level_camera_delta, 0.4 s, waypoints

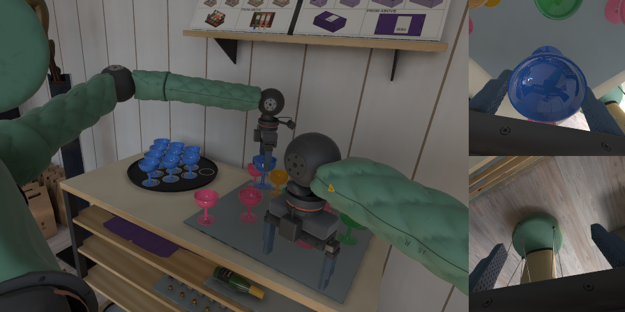R 134 376 428, 0 100 0, 72 0 -69, 110. L 127 383 928, 0 100 0, 6 0 -100, 87. Base. Camera 611, 2 37 93, 100 -6 0

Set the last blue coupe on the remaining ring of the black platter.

R500500500500500500500 L421506636500500500496 B500500500
